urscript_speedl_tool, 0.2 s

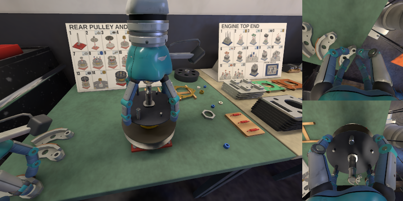R -5 154 185, 0 100 1, -63 0 -78, 118, tips 0 -65 123, 66 0 123, 0 66 123, -66 0 123. L -236 225 46, 1 100 -2, 98 -1 -21, 26, tips 0 19 123, 20 0 123, 0 -20 123, -19 0 123. Base. Head -9 38. Camera 271, 0 62 79, 100 0 0

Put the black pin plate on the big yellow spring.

speedl(in_tool([0.000, 0.000, 0.024, 0.00, 0.00, 0.00]), a=5) # right
rq_move(47) # right
set_thumb([0.000, 0.000, 0.000]) # right
set_index([0.000, 0.000, 0.000]) # right
set_middle([0.000, 0.000, 0.000]) # right
set_ring([0.000, 0.000, 0.000]) # right
speedl(in_tool([0.000, 0.000, 0.000, 0.00, 0.00, 0.00]), a=5) # left
rq_move(202) # left
set_thumb([0.000, 0.000, 0.000]) # left
set_index([0.000, 0.000, 0.000]) # left
set_middle([0.000, 0.000, 0.000]) # left
set_ring([0.000, 0.000, 0.000]) # left
set_base([0.000, 0.000, 0.00])
set_head([0.00, 0.00])
